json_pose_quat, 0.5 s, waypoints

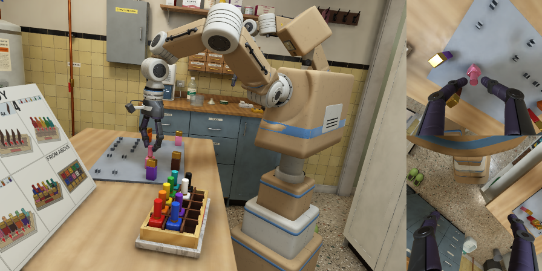R 279 50 1140, 0 0 -100, 0 100 0, 126, tips 0 -74 146, 0 74 147. L 231 583 946, 0 0 -100, 100 -5 0, 25, tips 0 21 146, 0 -20 147. Base. Camera -418 1071 1223, 64 -72 -27, -73 -68 10
{"right": {"position": [0.279, 0.050, 1.140], "rotation": [0.001, 0.000, -1.000, 0.001], "gripper": 0.126, "thumb": [0.000, -0.074, 0.146], "index": [0.000, 0.074, 0.147]}, "left": {"position": [0.231, 0.583, 0.946], "rotation": [0.001, 0.724, 0.690, 0.001], "gripper": 0.025, "thumb": [0.000, 0.021, 0.146], "index": [0.000, -0.020, 0.147]}, "base": [0.000, 0.000, 0.000]}

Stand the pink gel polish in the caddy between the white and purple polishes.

{"right": {"position": [0.279, 0.051, 1.140]}, "left": {"position": [0.231, 0.583, 0.944], "gripper": 0.014, "thumb": [0.000, 0.015, 0.146], "index": [0.000, -0.014, 0.147]}}
